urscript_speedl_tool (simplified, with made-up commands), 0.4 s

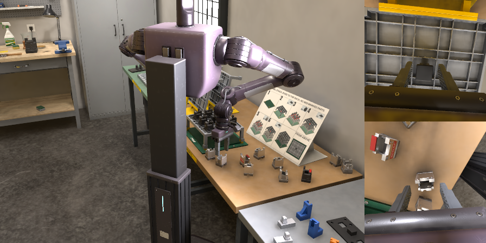R 176 828 1510, 0 100 -1, -69 0 -72, 57. L 67 745 2160, 82 49 30, -34 0 94, 50. Base. Camera 906, -1 41 91, 100 2 0

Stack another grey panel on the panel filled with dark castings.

right: speedl(in_tool([0.000, -0.001, 0.000, 0.00, 0.00, 0.00]), a=5)
right: rq_move(123)
left: speedl(in_tool([-0.001, 0.000, 0.001, 0.01, 0.00, 0.00]), a=5)
left: rq_move(216)
set_base([0.000, 0.000, 0.000])
